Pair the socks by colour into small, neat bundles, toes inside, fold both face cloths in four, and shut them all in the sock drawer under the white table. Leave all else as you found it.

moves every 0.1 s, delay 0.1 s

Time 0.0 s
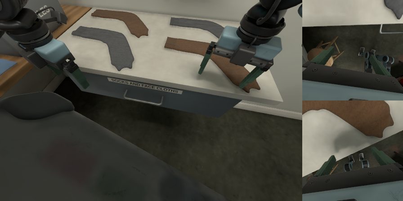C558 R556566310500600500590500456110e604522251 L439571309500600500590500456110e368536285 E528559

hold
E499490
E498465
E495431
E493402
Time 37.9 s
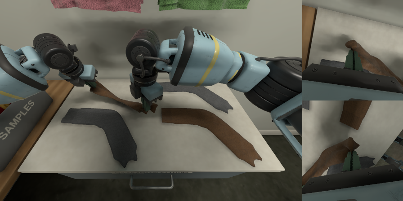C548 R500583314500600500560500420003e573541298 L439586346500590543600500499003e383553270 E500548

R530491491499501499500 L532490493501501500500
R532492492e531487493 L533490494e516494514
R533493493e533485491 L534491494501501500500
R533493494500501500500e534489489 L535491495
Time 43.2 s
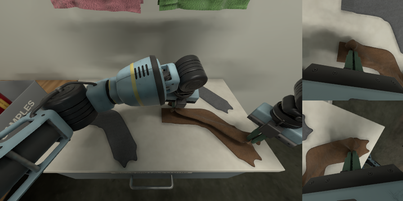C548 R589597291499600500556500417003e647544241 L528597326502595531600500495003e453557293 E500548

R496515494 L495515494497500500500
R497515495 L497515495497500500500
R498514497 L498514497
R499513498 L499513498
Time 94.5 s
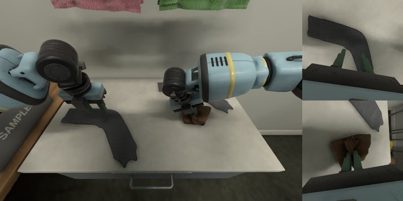C548 R549603323553585508585448495008e589531295 L453588311500599514600500503042e385550271 E500548

hold
hold
hold
R498500500500501499500
R495500500499501497500
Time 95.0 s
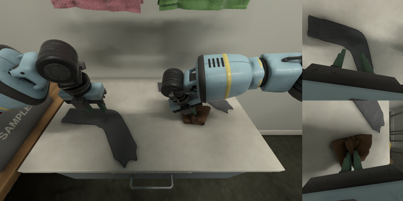C548 R549603323553584508584447498008e588532295 L453588311500599514600500503042e385550272 E500548

R494501500498501494500e481496504
R493502500498501492500e475492504
R494502500498500493500e476496504
R495502500498500495509
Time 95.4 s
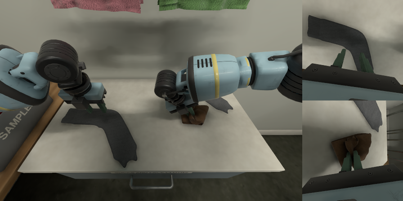C548 R547604323560580505580440497008e580531297 L453588311500599514600500503042e385550272 E500548

R499500500499500497500
R503497500500500499518
R504497500
R504497500
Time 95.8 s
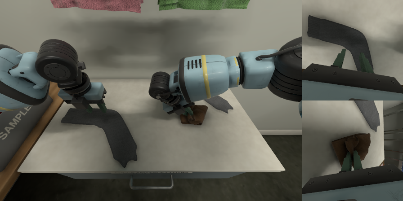C548 R546603323564576504577436498008e576530297 L453588311500599514600500503042e385550271 E500548

R501496500
R497495500
R494494500499500501500
R493493500e494491499
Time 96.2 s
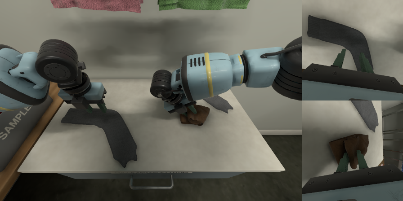C548 R546602323564577504577436498026e577529297 L453588311500599514600500503042e385550271 E500548

R490489499500501503500
R488486499501501505504
R491486500501504507500
R496487500501507508506
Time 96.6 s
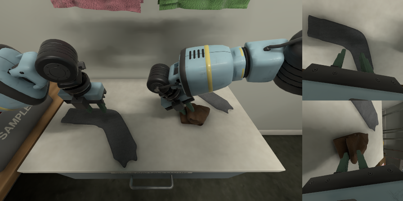C548 R542597323561580503580439498026e576525296 L453588311500599514600500503042e385550271 E500548

R499488499501509509500
R501489499502510510500
R502490499502511511500
R504491499502511511505
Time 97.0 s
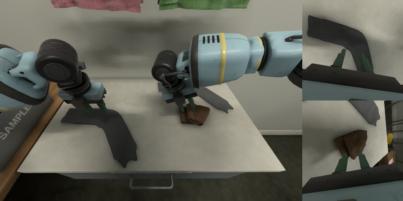C548 R541592322549587498586451486032e582523295 L453588311500599514600500503042e385550271 E500548

R506492499502511510500
R508493498502511510500
R510494498502511511500
R513495498502511510504
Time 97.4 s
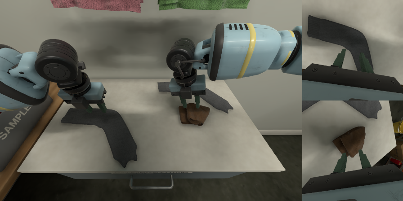C548 R543588322534594494589466470037e592522292 L453588311500599514600500503042e385550271 E500548

R514497498502510509500
R514498498501508508500e524499488
R512499499501506506500
R509500500501504504500
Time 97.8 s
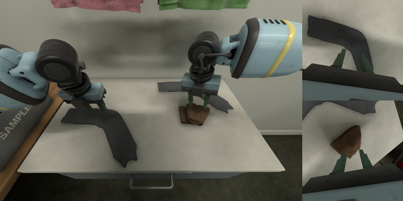C548 R549587321519598492588479457041e604523288 L453588311500599514600500503042e385550271 E500548

hold
R501500500
hold
hold
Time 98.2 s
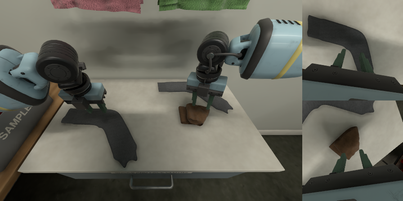C548 R552587321515599492587483454041e608523286 L453588311500599514600500503042e385550271 E500548

hold
B500496500
B500489500
B501482500
B501475500
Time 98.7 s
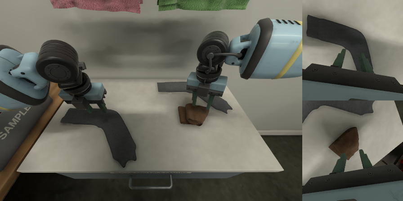C548 R552587321516598492587483454041e609523286 L453588311500599514600499503042e385550272 E500548

B501471501
B502468501
B502467500
B501469500
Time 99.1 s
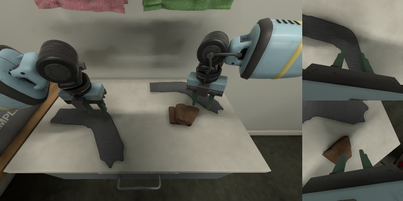C547 R552587321515599492587483454041e608523286 L453588311500599514600500503042e385550272 E500548

B501472501
B501476501
B501482500
B501489500
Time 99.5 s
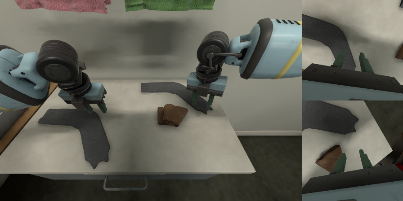C547 R551587321515599492587483454041e608523286 L453588311500599514600500503042e384550272 E500548

hold
hold
hold
hold
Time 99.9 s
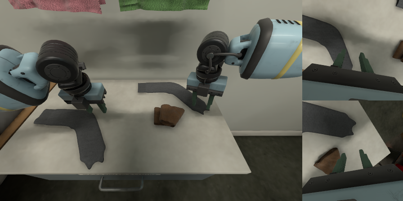C548 R552587321515599492587483454041e608523286 L453588311500599514600500503042e385550271 E500548

hold
hold
hold
R501501501500501500500 L502501504
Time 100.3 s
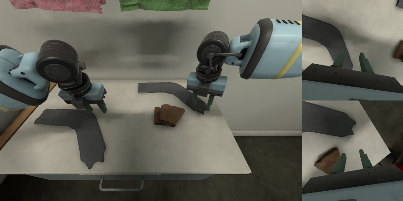C548 R551587321515599492587483454041e608523286 L453588311500599514600500503042e385550271 E500548

R503503503501503501500 L506502510501500500497
R505506506501505502500 L511503517502500500500
R506508508502506503497 L514505523503500500497
R507510510502508503500 L517507529503500500500
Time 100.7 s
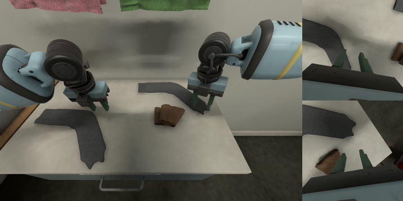C548 R553588322514599493585484450041e609524285 L456589315500599516600500503039e387550274 E500548

R507510511503509503500 L520507532503500500500
R507511511503510504500 L522508533504500500500
R507511510502510504500 L522509533505500500497
R506511509502509503500 L522509533504500500500
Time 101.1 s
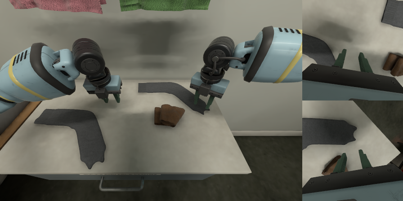C548 R555593327508600495578491439038e612527284 L464592329500598520600500503039e397552281 E500548

R505510509503508502497 L522509533503500500500e528499514
R505511509502507502500 L524510533504499500500
R505510509502505502500 L525510531504499500500
R504510509502505501500 L525511531503500500500
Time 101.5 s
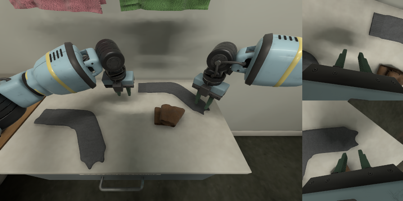C548 R558597331503600497570496429035e614530284 L473596344499597525600500504036e409553287 E500548

R503510508502505501500 L524512531503500500497
R503511507501505501500 L523513531503499500500
R503512507501505502497 L521514531503499500500
R503512506501503501500 L517514527
